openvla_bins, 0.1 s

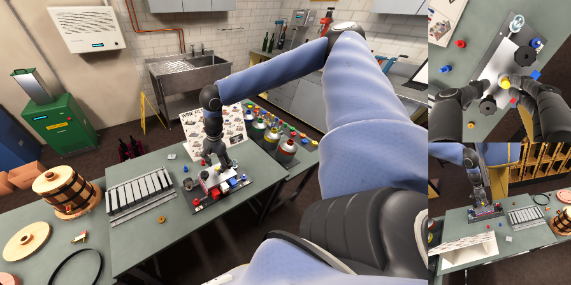R 6 115 777, 4 75 66, 86 31 -40, 37, tips 0 -31 176, 15 29 178, -15 30 178. Base. Camera 772, 0 -74 -67

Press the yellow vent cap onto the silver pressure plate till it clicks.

128 128 128 128 128 128 59 128 128 128 128 128 128 128 128 128 128 128 128
